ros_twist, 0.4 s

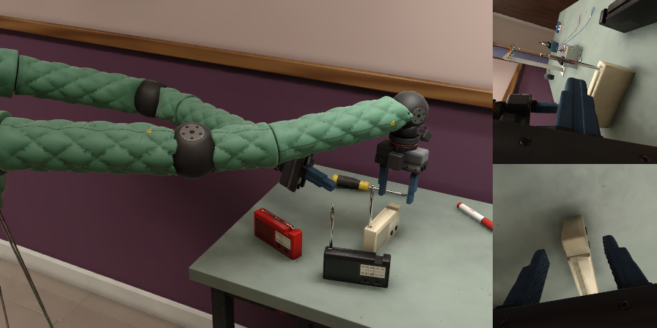R 1083 -413 99, -9 -6 -99, 63 -78 0, 60. L 916 -402 146, 55 -81 -21, -19 12 -97, 0. Camera 377 -1641 886, 24 86 -45, 96 -27 -2

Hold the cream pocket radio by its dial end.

right_twist: {linear: {x: -0.005, y: -0.001, z: -0.073}, angular: {x: 0.00, y: -0.01, z: 0.00}}
right_gripper: {position: 0.042}
left_twist: {linear: {x: 0.039, y: -0.105, z: -0.057}, angular: {x: -0.06, y: -0.05, z: -0.04}}
left_gripper: {position: 0.000}
